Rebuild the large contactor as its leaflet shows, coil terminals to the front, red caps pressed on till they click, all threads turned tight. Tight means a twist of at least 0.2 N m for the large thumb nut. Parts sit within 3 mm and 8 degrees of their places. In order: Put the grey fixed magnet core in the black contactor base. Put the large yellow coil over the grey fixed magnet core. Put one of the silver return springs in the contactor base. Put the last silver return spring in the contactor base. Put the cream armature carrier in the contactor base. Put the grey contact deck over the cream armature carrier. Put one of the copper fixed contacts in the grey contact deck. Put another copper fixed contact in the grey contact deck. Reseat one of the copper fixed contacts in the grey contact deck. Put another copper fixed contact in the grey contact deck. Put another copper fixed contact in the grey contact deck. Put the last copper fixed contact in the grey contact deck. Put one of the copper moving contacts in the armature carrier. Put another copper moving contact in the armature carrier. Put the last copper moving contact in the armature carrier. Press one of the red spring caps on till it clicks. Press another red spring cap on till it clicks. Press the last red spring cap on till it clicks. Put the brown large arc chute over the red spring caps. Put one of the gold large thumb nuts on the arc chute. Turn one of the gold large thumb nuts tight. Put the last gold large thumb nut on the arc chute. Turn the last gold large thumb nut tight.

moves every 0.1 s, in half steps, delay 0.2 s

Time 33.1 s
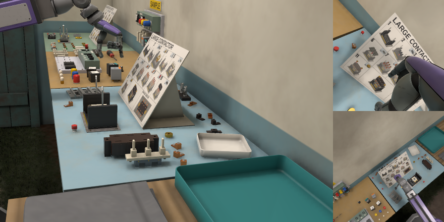C519 R456572609503599486596501529038t515508622i515586623m506536587r491531578l482533570e405527599

B510550501
B508543500
B506534500
B505524500
B503515500
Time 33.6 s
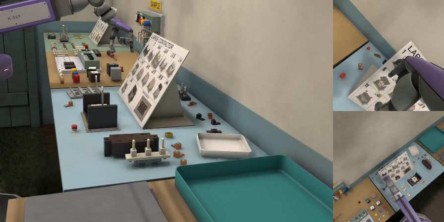C519 R463572635503599486596501530038t515508622i515586623m506536587r491531578l482533570e412527623

hold
hold
hold
hold
R506500511508512501500t500499500i500498500l501500501
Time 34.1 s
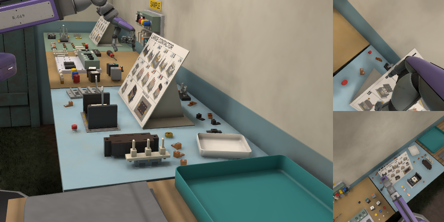C519 R464572638503599486596501530038t515508622i515586623m506536587r491531578l482533570e413527627

R511500524518524504500t500503500i500495500
R516502546531536504500t500507500i500492500
R515504565539544505500t500510500i500490500l500500501
R512506574544546501500t500509500i500489500
R513506571543546497500t500506500i500494500
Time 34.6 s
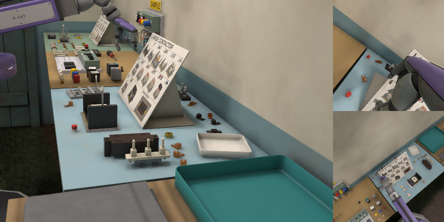C519 R466573647499600504600500508029t515514622i515578623m506536587r491532578l482533570e416528632

R531502549537552492500t500505500i500497500
R554498527531562491500t501505500i500498500
R569496514529568488500t501506500
R571496513526570485500t500504500i500497500
R569496514525570480500t500501499
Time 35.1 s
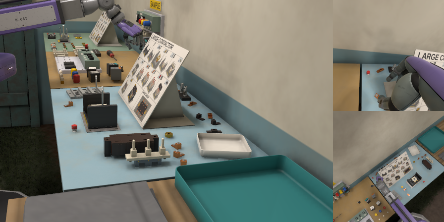C519 R477573660514594531592499461016t515523622i515571623m506536587r491532578l482532570e420532643

R569496517523570477500t500505498i500495499m500500499r500499499l501500499
R570494519520570474500t500501500i500501500m501500500l501500500
R573490522516566472500t500501500i500501500m501500500r500500499
R578484525515554473500t501507498i501494499m500499498r500500498l500500499
R581482523510542477500t501515495i502484497m500498496r500499496l501499496
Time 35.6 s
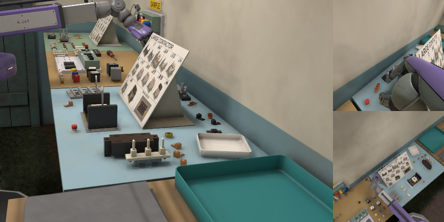C519 R496572665550581530554497416011t515527622i515569623m507536587r492531578l482532570e431537660

R569502497506538488500t502518494i503481496m500498496r500499496
R554526468502540499500i502486496m500498496r500499496l502499496
R546550442501546507500t499488505i498513503m499502504r500501503l500501504
R545564424500550513500t498486505r500501503l499501504
R552568414498544517500m500502504
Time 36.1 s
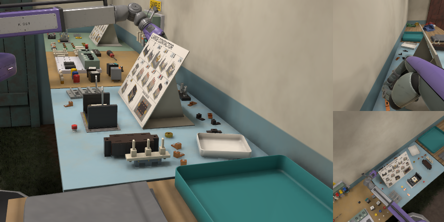C519 R513575662564576512521498402000t517540618i517554620m506534583r492530575l483531566e450541671

R552566411498534520500r500500501l500501502
R536570413500516513500
R512572427502498503500t500499500
R496570452503492498500l500500501
R491558479503494498500i500501500
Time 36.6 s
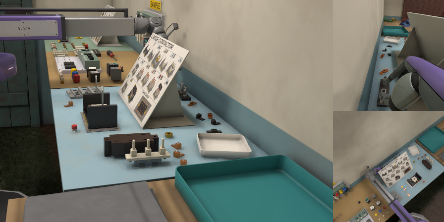C519 R523593641556583498499499400010t515527622i515567623m506536587r492531578l482533570e468554661

R494532495
R496510498500498500500
R499498498
hold
hold
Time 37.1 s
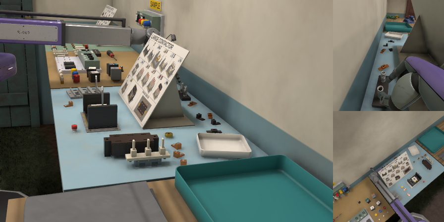C519 R522602639557582501502500400010t515527622i515568623m506536587r492531578l482532571e466561657

R510504497
R519510495
R519514495
R513512497
R506514498
R500518497t500502500i500497500
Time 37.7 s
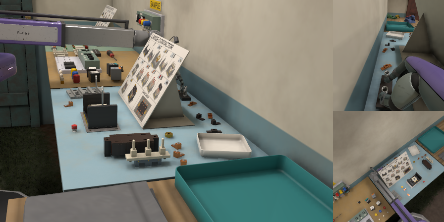C519 R526604638557582501502500400010t515527622i515568623m506536587r492531578l482532571e470563657

Rt500505500i500494499
R497504500
Rt500504500
Rt500504500i500501500
Rt500504500
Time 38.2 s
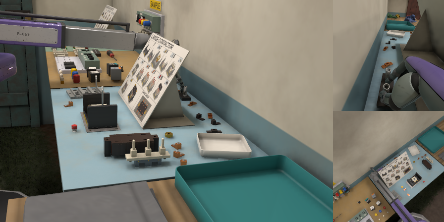C519 R526607638557582501502500400002t515532622i516562622m506536587r492531578l482532571e470566657

Rt500504500
Rt500504500i500501500
Rt500499500
Rt500503499m500500499r500500499l501500500
Rt501507497i501496499m500498496r500499496l501499497
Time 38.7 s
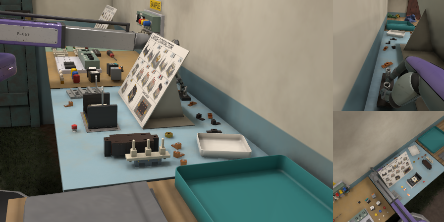C519 R526607638557582501502500400000t515536622i516565622m506536587r492531578l482532571e470566657

Rl502499496
Rt500505498m500498496r500499496
Rm500498496r500499496l501499496
Rm500498496r500499496l501499496
Rm500499496r500499496l501499496
Rm500499496r500499496l501500497
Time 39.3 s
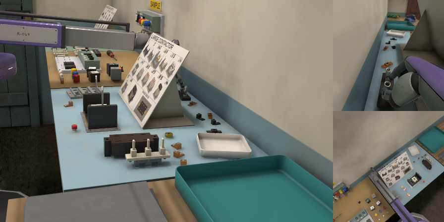C519 R526607638557582501502500400000t515538621i516565622m507534581r492530574l483531565e470566657

Rm500499496r500499496
R498486497m500499496r500499496l500501498
R498468497
R499442498
R499414498t501504499m500500498r500500498l501500499
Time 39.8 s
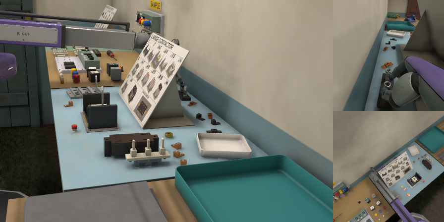C519 R526605638557582501502500400000t515538621i516565622m507532575r492528568l483531560e470564657

R499388498
R498374497
R499368498
R497366500r499501498
R498368501
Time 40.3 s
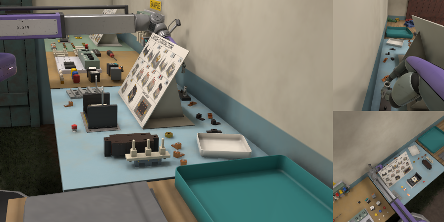C519 R526578638557582501502500400000t516538621i516565622m507532573r492528567l484531559e470541657

R499378498
R488394481
R465416451
R444428425
R434434409500502500500
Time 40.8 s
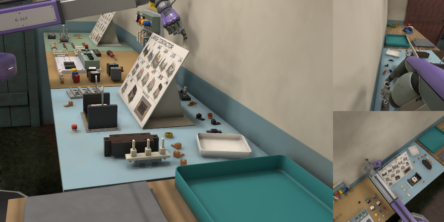C519 R525553636557582501502500400000t516538621i516565622m507532573r492529566l483531558e470520656

R429440403
R427448400499504498500
R424466397499506498500
R423492395500508500500
R422514393500510500500
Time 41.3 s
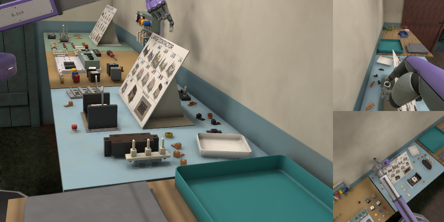C519 R506538611558582500500500400000t516538621i516565622m507532573r492529566l483531558e451507634

R422524393498512501500
R422528393498514501500
R422528393498516501500
R423528395498518501500
R423530395497522502500
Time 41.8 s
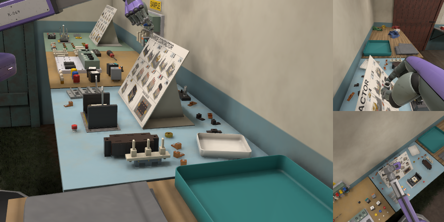C519 R487543585557582494490500400000t516538621i516565622m507532573r492529566l483531558e435512613

R423534395497528502500
R424536397497532502500
R426540398497540502500
R427544400495550504500
R434550409495562504500
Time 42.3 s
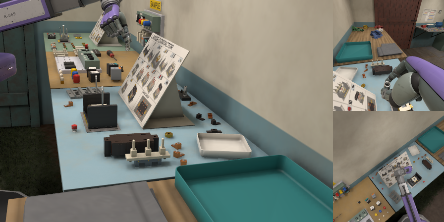C519 R469552559553582480467498406000t516538621i516565622m507532573r492529566l483531558e425520597

R444554422495572506500
R461550444495576506500
R477544464496576508500
R491538482498566507500
R499538493499552506500
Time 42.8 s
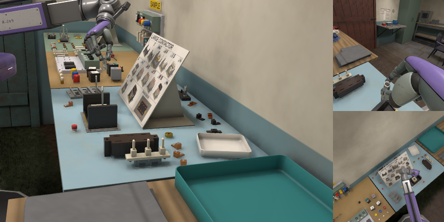C519 R456564541530583452421493439000t516538621i516565622m507532573r492529566l483531558e436531587

R502550499500532503500
R503574500
R500596500
R498608501
R498600501
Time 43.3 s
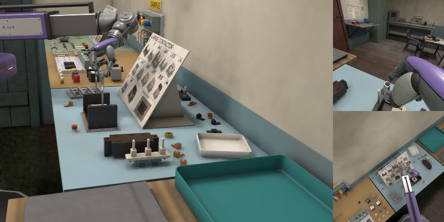C519 R455580540515583446409491460000t516538621i516565622m507532573r492529566l483531558e447545584

R498580501
R498550501
R497522500
hold
R499498498
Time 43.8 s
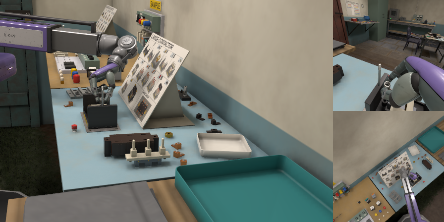C519 R455597540515583446409491460000t516538621i516565622m507532573r492529566l483531558e447559584

hold
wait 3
R498500497502498499500
R498504497
R499508498
R499510498
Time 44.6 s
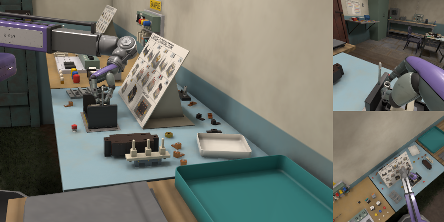C519 R455598540516583447409491459000t516538621i516565622m507532573r492529566l483531558e446559584

R499508498
R499508498
R497510500
R497510500
R497510500
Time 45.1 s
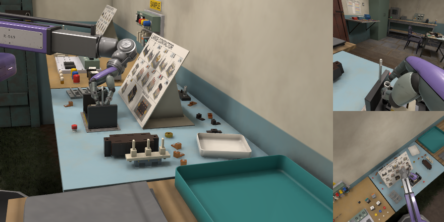C519 R455601539516583447409491459000t516538621i516565622m507532573r492529566l483531558e446562584

R499510498
R499510498
R499506498
R498502501
hold
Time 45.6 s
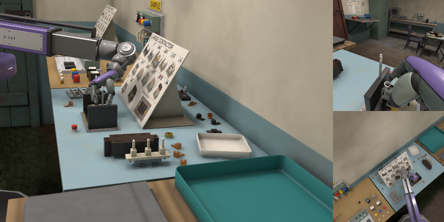C519 R455603539516583447409491459000t516538621i516565622m507532573r492529566l483531558e446564584

hold
R499498498
Rt501502499i500497500l500500501
Rt500501500i500499500r500500499l500500501
Rt500499500i500500499r500500501l501500500
Ri500501500r500500501l501500500
Rt500499500r500500499
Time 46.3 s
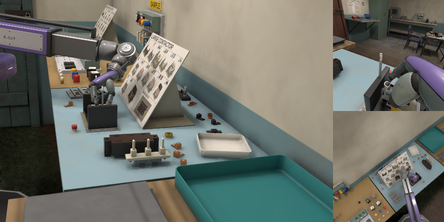C519 R455603539516583447409491459000t516537622i516565622m507532573r492529566l483531558e446564584

Rt500499500i500502501r500500499
Rt500497500i500503500
Rt500494500i500504500m500501503r500500503l500500503
Rt500491500i499505500m500502506r500500505l499501508
Rt500492500m500501506r500500505
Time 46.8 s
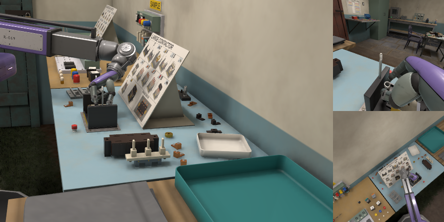C519 R455603539516583447409491459000t515535622i516568623m507532573r492529567l483531558e446564584

Rt500494500m500500507l500500504
R496498498m500501506r499501503l500501502
R493498498i500499500r499501503l500501502
Rm500501503
Ri500498500m499501503r500501503l500501502
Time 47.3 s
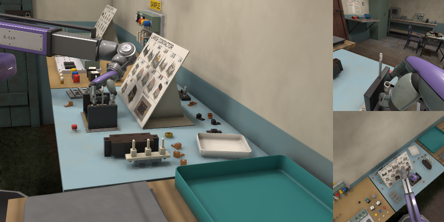C519 R455603539516583447409491459013t515525622i515573623m507534583r492529574l482531566e446564584

Rm499501502r500501502l500501502
Rr500501502
Rm500502501r500501501l500500503
R500486500499500498500t500502500i500499500
R500462503t500501500i500501500m500501501
R511438517502496499500t500505499i500496500m500499498r500499497l501499499
R530426538503490500500t500501500i500499500m500500501r500500499l500500501
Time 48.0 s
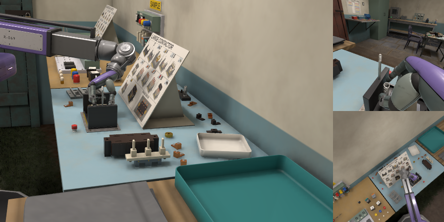C519 R455602539517583447409492459013t515526622i515570623m506536586r491531578l482532570e446561584

R547416557506482501500i499500500m500500501l500500501
R556408565510478503500t500505499i500496499m500500499r500500498l501500500
R553406568506476498500t500499500i500499500m500500501r500500501l501500501
R549404573498476491500t500503499i501496499m500499498r500499499l501500499
R543406578493476485500t500504499i501495499m500498496r500499496l501499497
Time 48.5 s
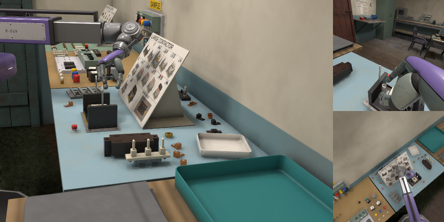C519 R465582551522586453415493448007t515530621i515567622m506536586r491531577l482532570e451542595

R543406578491476482500l502499496
R540408580491470479500m500498496r500499496l502499496
R535410584490460475500t500501500m500498496r500499496l502500496
R539422586493452475500m500499496r500499496l501500496
R555442587497450480500m501499496r500499496
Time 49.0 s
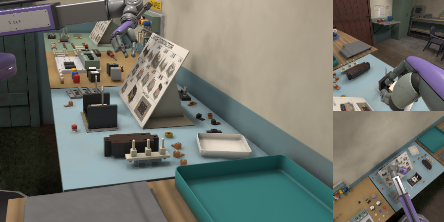C519 R476559571543579456428500430000t516533620i516562621m506534582r492530574l483531565e446525615

R575462586497456487500t500501500m501499496r500499496l500500497
R592478585498466497500t500494502i499508502m500503508r499502507l499502509
R601486584495472504500t500496501l499502509
R602488582496476505500t499494502i499502501m499502504r500501503l499501505
R601484581496474505500i499500500m499501503r500501501l500501502
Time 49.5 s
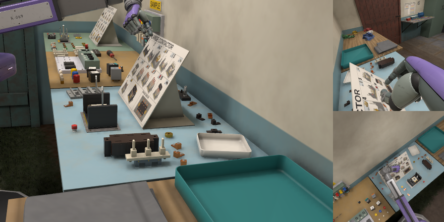C519 R492548591564572472455504411000t515533621i516563622m507533578r492529571l483531563e446519627

R598480581496472505500m500501502l500501502
R595492570494470502500i500501500
R594518559492470496500
R591546548494474489500
R587562546499480486500
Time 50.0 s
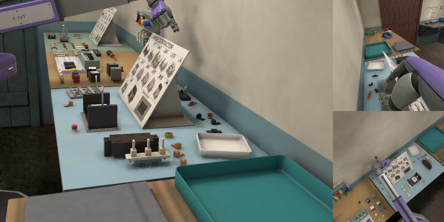C519 R519545613565574483478498403010t515527623i515568623m506536587r491532578l482532570e467518643

R560572542506492482500
R517580532512510480500
R475578514510530490500
R452570497499546508500
R465566491492538519500
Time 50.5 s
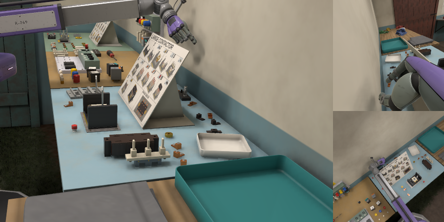C519 R533561624575565488482503402011t515527623i515568623m507536587r491532578l482533570e474535651

R503566500490510513500
R525568509492488506500
R522568518496482501500
R494560518502496503500
R461550508510518513500
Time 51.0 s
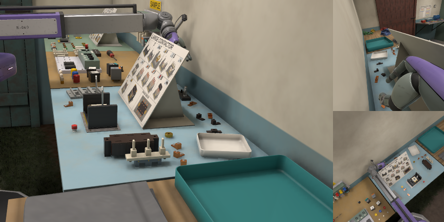C519 R530577623567570474468495405011t515527623i515568623m507536587r491532578l482533570e479547655

R454550500514524515500
R480566503513514510500
R502574509508504501500
R508566514502500496500
R503544513499500496500
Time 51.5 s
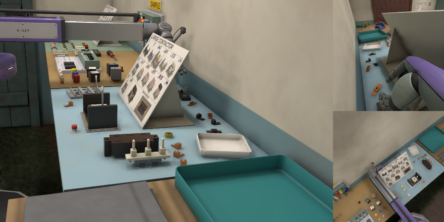C519 R525592626560576474461499408011t515527623i515568623m507536587r491532578l482533570e479556658

R499520508
hold
hold
hold
hold
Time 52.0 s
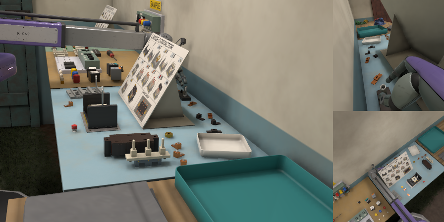C519 R527602629562574474461500408011t515527623i515568623m507536587r491532578l482533570e480565660

R505504491
R509508483497500500500
R509510483
R506510488
R502512493
R499514496t500504500i500497500
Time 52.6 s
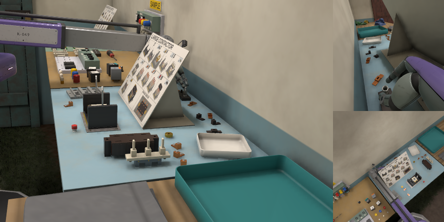C519 R528605626562574473461499408011t515527623i515568623m507536587r491532578l482533570e482568658

R499508498t501507499i501494499
R499502498
Rt500506500
Ri500501500
Rt499499500i499504501
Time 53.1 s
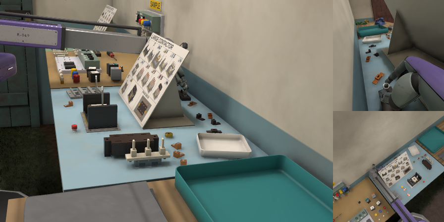C519 R529607626562574473461499408002t515533622i516562622m507536587r491532578l482533570e482570658

Rt500503498i499502500m500499499r500499499l501500500
Rt500506497i500497499m500498496r500499496l501499497
Rt501507498i501495499l501499496
Ri501495499m500498496r500499496l501499496
Rt501505499m500498496r500499496l502500496
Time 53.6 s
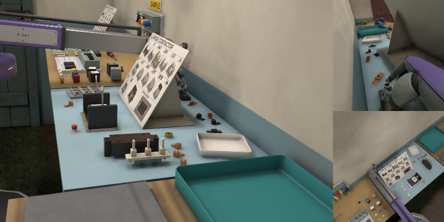C519 R529607626562574473461499408000t515537621i516564622m507535584r491531576l482532567e482570658

Rm500498496r500499496l501500496
Rm500499496r500499496l501500496
Rm500499496r500499496l501499496
Rm500499496r500499496
Rm500499496r500499496
R497488500500498500500
R494468502501496502500
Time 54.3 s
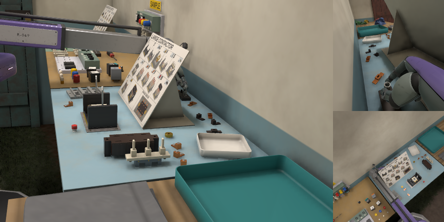C519 R529607626562574473461499408000t516537621i516564622m507532576r492529569l484530559e482570658

R482442509500498500500m500501498r500500497
R466416519500502497500
R449414532498506494500
R437430549497512490500
R429462568495514484500
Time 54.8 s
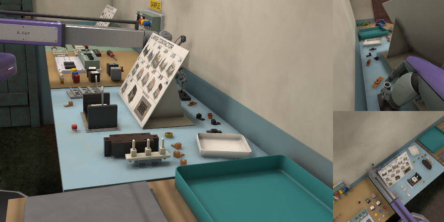C519 R525595629562574474462500408000t516537621i516564622m507533573r492528567l484530559e476558661

R425492589496510478500
R421508594496508478500
R421502587495506481500
R423474560494506495500
R422438530493504513500
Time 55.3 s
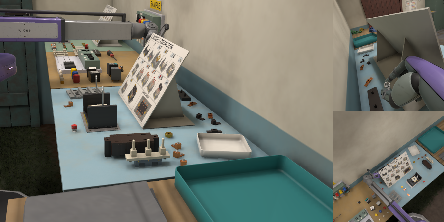C519 R509589646569564467455503411000t516537621i516564622m507533573r492528567l484530558e462558677

R421412509492504526500
R419402500493504531500
R413424492489506521500
R405464475482510504500
R398498450479504483500
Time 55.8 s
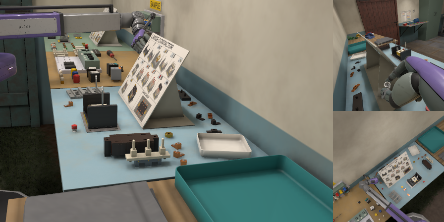C519 R487572654560569460452491413000t516537621i516563622m507533573r492528567l484530558e445543686

R397508426483492468500
R413500408493478465500
R445484401505464471500
R493474407515468491500
R545470422520486520500
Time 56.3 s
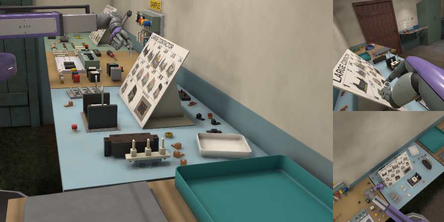C519 R465570638575552458457491410000t516537621i516563622m507533573r492528567l484530558e414550667

R577474440522504538500
R580478450522512541500
R557484463516510530500
R527492479
R505496494
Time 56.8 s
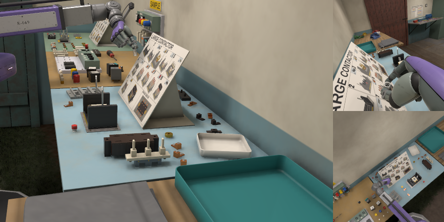C519 R476566623567569473463499407000t516537621i516563622m507533573r492528567l484530558e427537653

hold
hold
hold
B499495500
B497486500
